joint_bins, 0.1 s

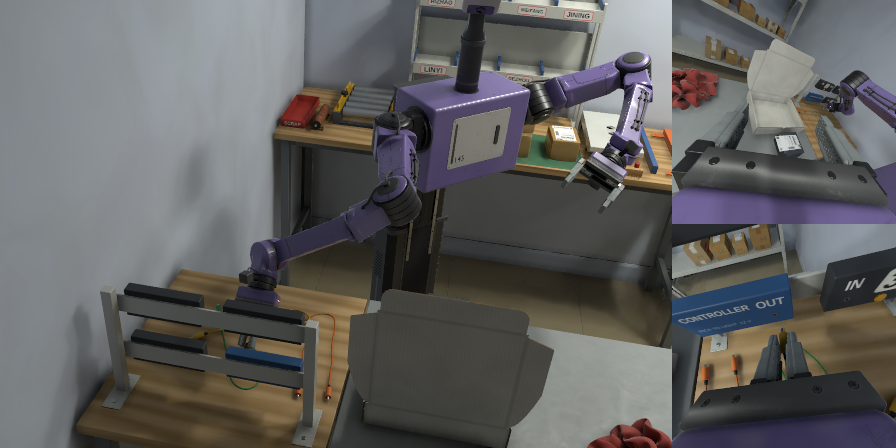R joints 88 27 -58 99 -49 79 -134, 273 -752 114, 55 -54 -65, -70 -72 0, 12. L joints 139 61 38 129 30 -18 97, 461 53 397, 31 -92 -25, -87 -38 32, 94. Torso joints 830. Base. Camera 1415 -1247 1222, -72 45 -53, 51 86 4

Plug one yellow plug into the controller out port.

128 128 128 128 128 128 128 0 128 128 128 128 128 128 128 255 128 128 128 128
